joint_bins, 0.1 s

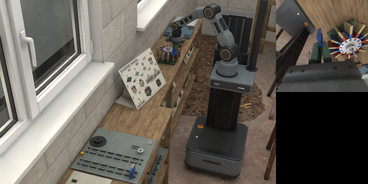R joints 111 28 101 0 51 89, -105 -435 185, 0 -1 -100, -34 -94 1, 9. Torso joints 489. Base. Camera 2514 190 1437, -80 -29 -53, -34 94 0

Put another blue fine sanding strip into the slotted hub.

133 131 122 128 131 127 1 128 128 128 128
